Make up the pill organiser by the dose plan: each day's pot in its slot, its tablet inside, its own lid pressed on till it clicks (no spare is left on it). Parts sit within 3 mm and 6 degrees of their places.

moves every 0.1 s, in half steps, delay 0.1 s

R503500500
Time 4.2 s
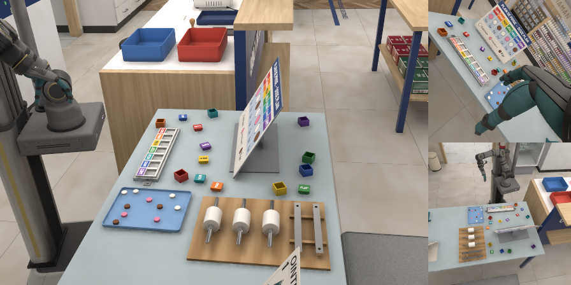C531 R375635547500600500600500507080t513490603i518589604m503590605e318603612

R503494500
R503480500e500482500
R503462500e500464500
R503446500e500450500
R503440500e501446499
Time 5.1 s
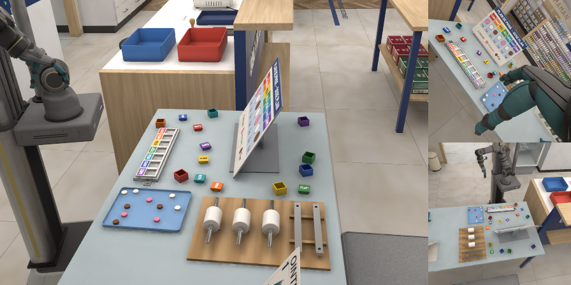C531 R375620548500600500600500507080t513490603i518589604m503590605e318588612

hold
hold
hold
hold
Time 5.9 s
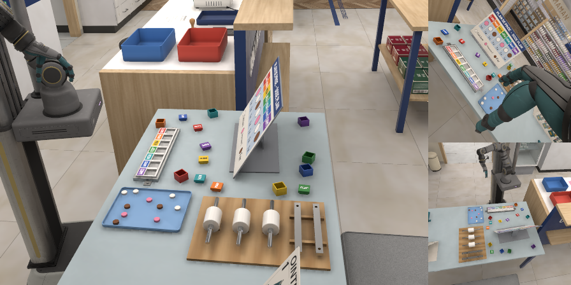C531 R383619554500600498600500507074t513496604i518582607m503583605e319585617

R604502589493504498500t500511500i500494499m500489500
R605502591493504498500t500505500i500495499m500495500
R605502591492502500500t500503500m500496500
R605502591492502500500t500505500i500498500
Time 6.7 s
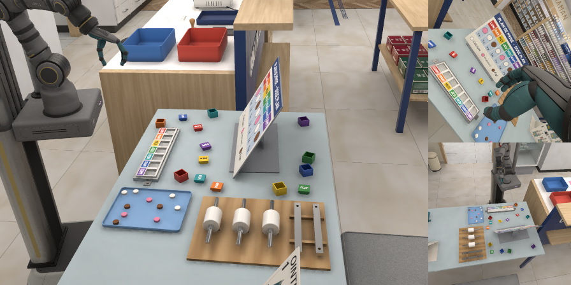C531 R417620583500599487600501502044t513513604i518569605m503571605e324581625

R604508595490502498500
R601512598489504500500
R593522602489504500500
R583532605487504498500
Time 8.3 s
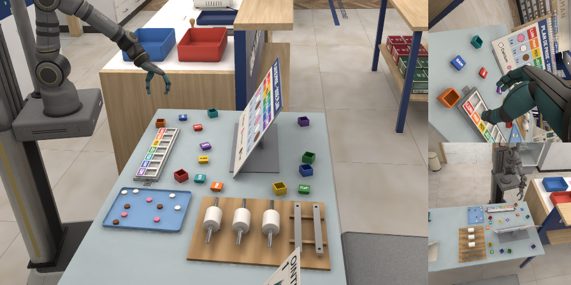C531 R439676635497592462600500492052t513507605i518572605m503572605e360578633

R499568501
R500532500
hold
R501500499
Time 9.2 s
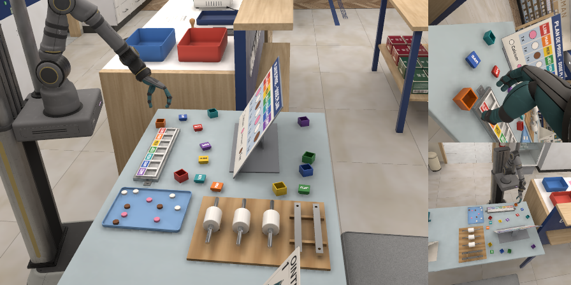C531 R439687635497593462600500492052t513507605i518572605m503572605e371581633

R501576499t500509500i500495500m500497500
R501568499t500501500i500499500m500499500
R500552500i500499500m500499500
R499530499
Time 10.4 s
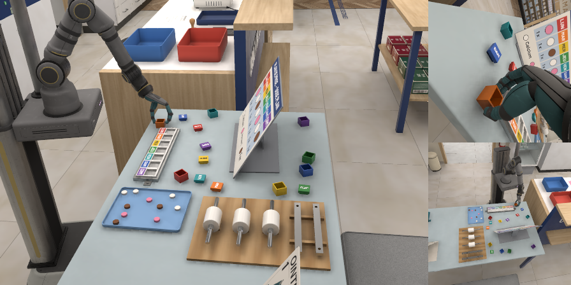C531 R439702635497593462600500493037t513515604i518564605m504565605e383588633

Rt500503500
Rt500504500i500496500m500495500
Rt500502500i500498500m500499500
Rt501509498i500495499m500498499
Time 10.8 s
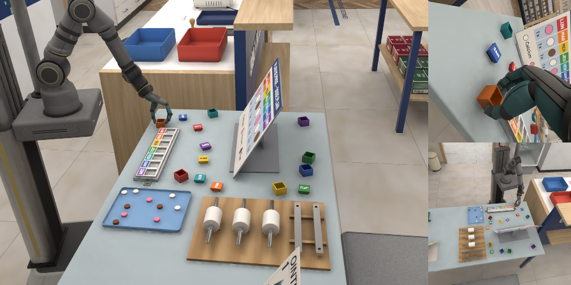C531 R439702635497593462600500493031t513516605i518560606m504561605e383588633

Rt501515497i500491498m500497499
Rt501517496i500490497m500496498
Ri500489497m500494498
Rt501516496
hold
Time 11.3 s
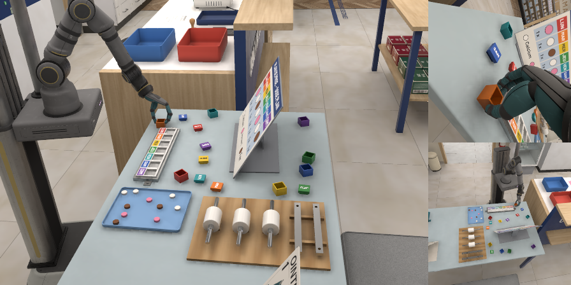C531 R439702635497593462600500493029t513518604i518560605m504560605e383588633

Rm500494499
hold
hold
R500472500
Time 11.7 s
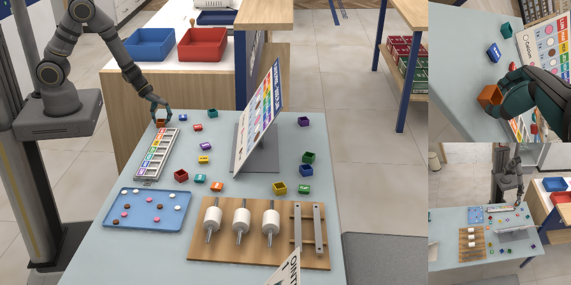C531 R439702635497593462600500493029t513518604i518560605m503560605e383588633

R502442496
R508420476500502500500
R515420454
R526442425501506501500
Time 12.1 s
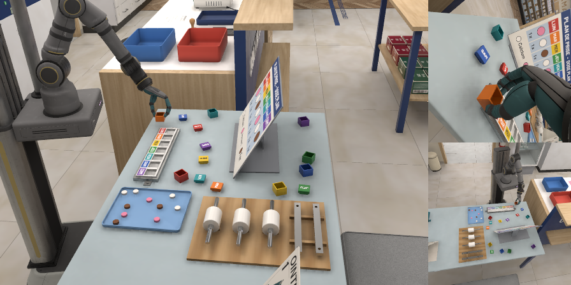C531 R440691632497593462600500492029t513518604i518560605m503560605e373582632

R534470404501508501500
R539492391500510500500
R537506393499510499500
R529524411
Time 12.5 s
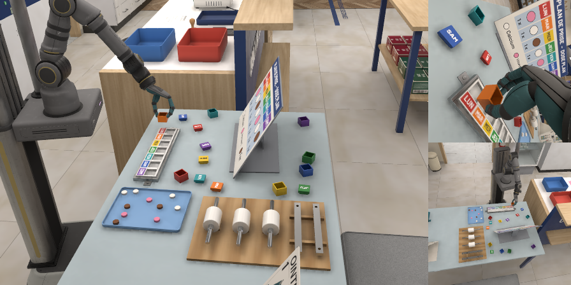C531 R446688614495593463599500487029t513518604i518560605m503560605e373582628

R521538434
R511532462
R506518483
hold
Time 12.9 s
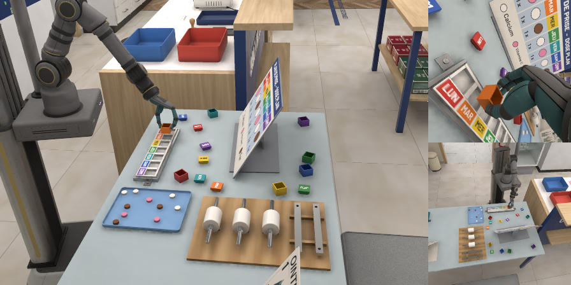C531 R448693605495593463599500486029t513518604i518559605m503560605e378585625

hold
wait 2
Rt502516496
R500504500
R500508500
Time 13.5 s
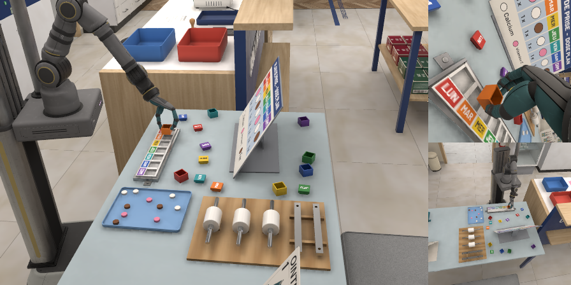C531 R448693605495593463599500486029t513518604i518560605m503560605e379585625

R500512500501502501500
R500514500
R500514500
R500514500
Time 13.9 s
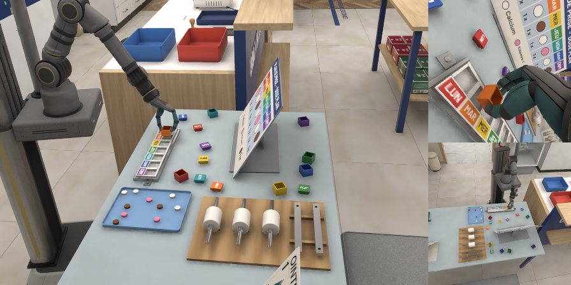C531 R448696605494593463599500485029t513518604i518560605m503560605e380586624

R500514500
R500514500
R500514500
R500514500
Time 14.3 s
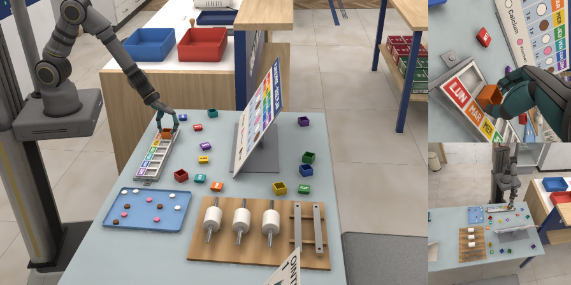C531 R448698606494593463599500485029t513518604i518560605m503560605e382588624

R500514500
R500514500
hold
hold
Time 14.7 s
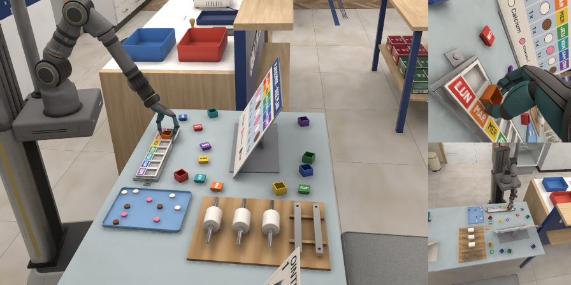C531 R448700606494593463599500485029t513518604i518560605m503560605e384589623

hold
Rt502513497i499491498m500495498
Rt501505499i500497499m500498499
Rt500499500i500501500m500501500
Rt500499500m500502500
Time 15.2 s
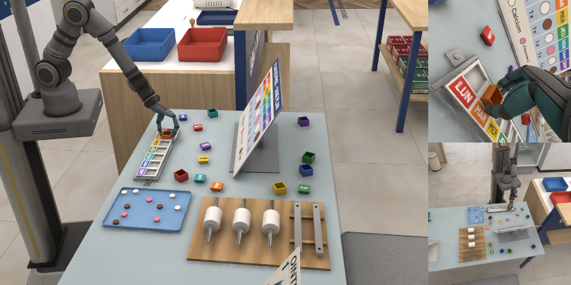C531 R448700606494593463599500485030t513517604i518560605m503560605e384589623

Rt500499500i500502500m500502500
Rt500498500i500502500m500503500
Rt500496500i500504500m500504500
hold
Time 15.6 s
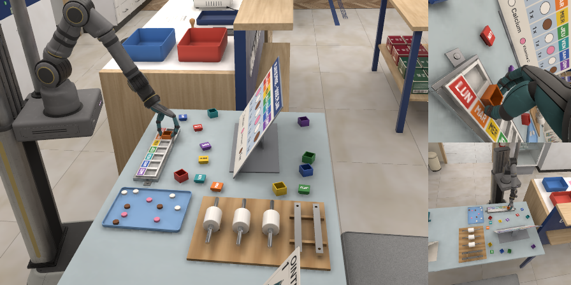C531 R448700606494593463599500485034t513515604i518562605m503563605e384589623

Rt500498500i500503500m500503500
hold
R501498499t500498500i500502500m500502500
R503474500t500494500i500506500m500506500
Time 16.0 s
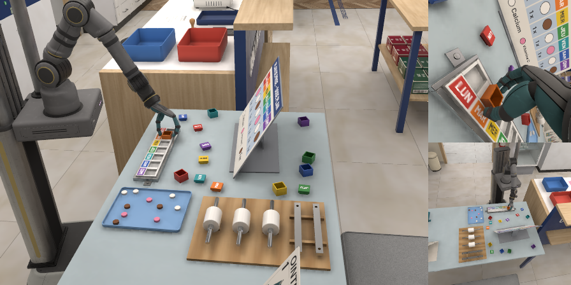C531 R448700606494593463599500485041t513513604i518566605m503567605e384589623

R507444505501500499500
R524434527507492499500
R546442553513482499500
R566462575518476499500
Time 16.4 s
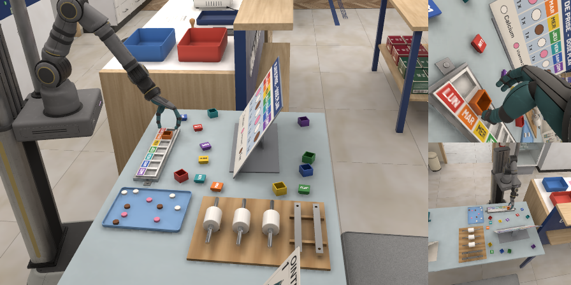C531 R452691610496594466599500489051t513507604i518571605m503572605e378585626

R579478585520472498500
R583488590521470499500
R584490591523470501500
R584492591523470501500
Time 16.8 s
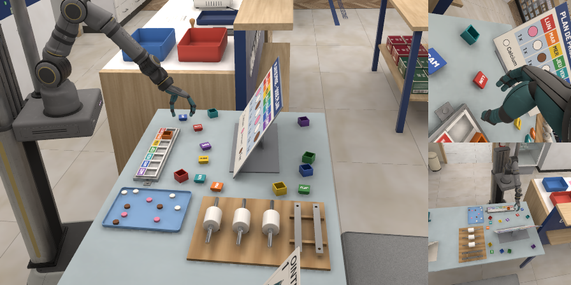C531 R464688623500597476600501504052t513507604i518571605m503572605e381587626

R584492591524470502500
R584492591524470502500
R584490588522470504500
R577490581522474504500
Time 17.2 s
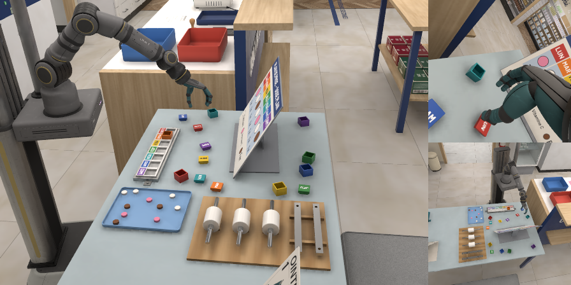C531 R481687643502600491597501525052t513507604i518571605m503572605e393598616

R566492569518478505500
R543496544513484502500
R522498521
hold
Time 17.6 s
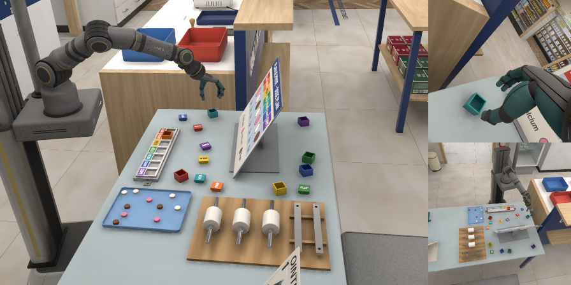C531 R490686652500600500594500535052t513507604i518571605m503572605e400609611

hold
R499500499
R499502499
R500522500
R500546500t500502500i500498500m500498500
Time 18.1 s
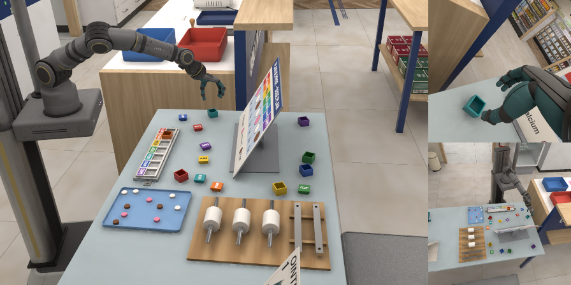C531 R490687652500600500594500535052t513507604i518571605m503572605e400609611

R499566501t500505500i499497500m500499500
R499572501t500502500i500498500m500498500
R500564500e517532504
R500550500e514528501
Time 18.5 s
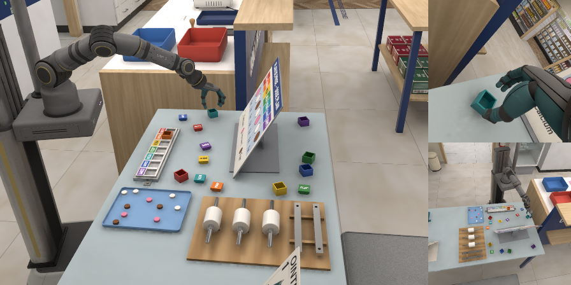C531 R490699653500600500594500535047t513510604i518569605m503570605e404614613

R500530500m500499500e508518500
Re504506502
hold
Rt500502500i500498500m500498500
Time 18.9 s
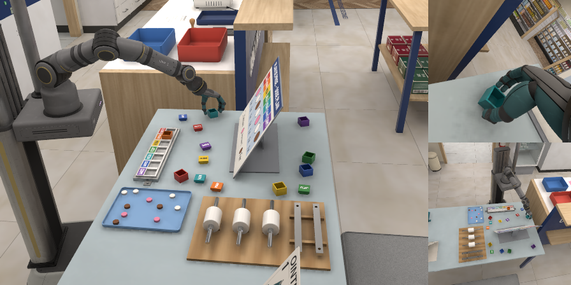C531 R490703653500600500594500535047t513509604i518569605m503570605e405616613

Rt500508500i500492500m500492500
Rt500505500i500494500m500494500
Rt500505500i500497500m500499500
Rt499500500i500499500m500499500
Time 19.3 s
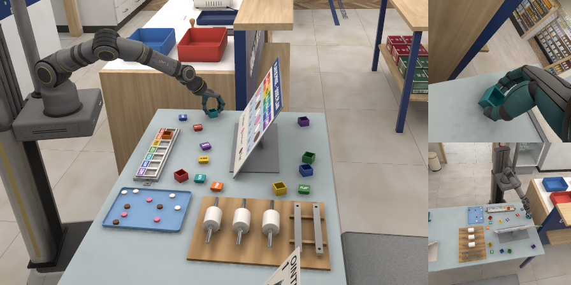C531 R490703653500600500594500535036t513515604i518563605m503565605e405616613

Rt500504500i500495500m500495500
Rm500495500
Rt500504500m500495500
Ri500499500m500499500
Rt501509498i499495499m500498499
Rt501515497i499491498m500496499
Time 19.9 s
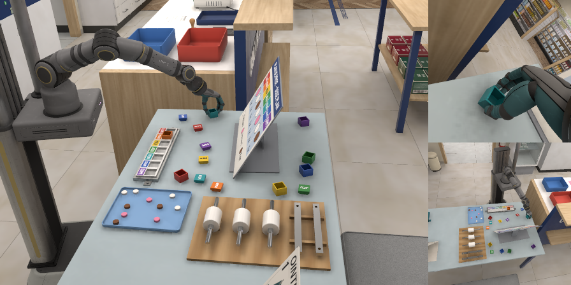C531 R490703653500600500594500535031t513517605i518560605m503561605e405616613

Rt501517496i499490497m500495498
Ri500488497m500494498
Rt501516496
hold
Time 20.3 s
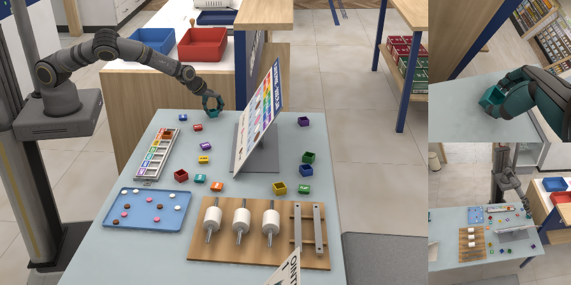C531 R490703653500600500594500535029t513518604i518559605m503560605e405616613

hold
R500466497
R496436493
R484416471501504501500
